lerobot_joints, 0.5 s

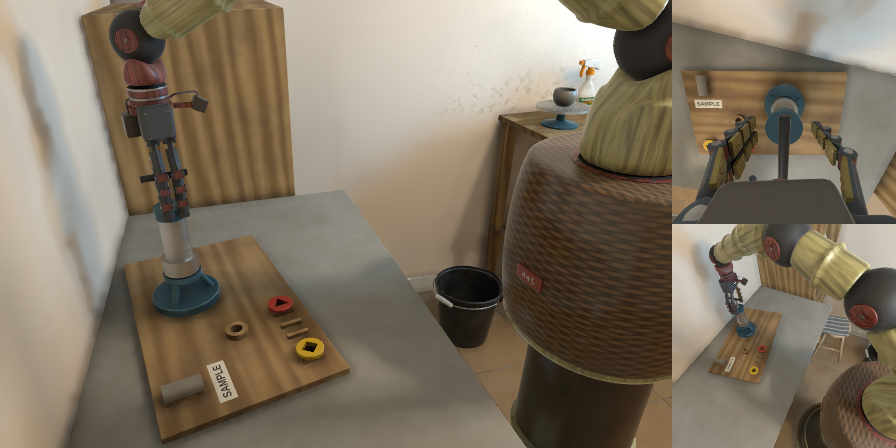R joints 24 54 14 50 1 61 -33, 761 -319 1077, 0 1 -100, 16 -99 -1, 87. Torso joints 413. Base. Camera 751 545 1441, -30 -84 -46, -94 35 -2
{"j1.pos": 23.9, "j2.pos": 54.4, "j3.pos": 13.8, "j4.pos": 50.0, "j5.pos": 0.6, "j6.pos": 61.4, "j7.pos": -33.4, "grip.pos": 66, "t1.pos": 412.9, "forward.pos": 0.0, "left.pos": 0.0, "turn_left.pos": 0.0}

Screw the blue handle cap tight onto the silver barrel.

{"j1.pos": 23.8, "j2.pos": 54.1, "j3.pos": 14.1, "j4.pos": 50.2, "j5.pos": 0.5, "j6.pos": 61.0, "j7.pos": -55.7, "grip.pos": 66, "t1.pos": 412.9, "forward.pos": 0.0, "left.pos": 0.0, "turn_left.pos": 0.0}
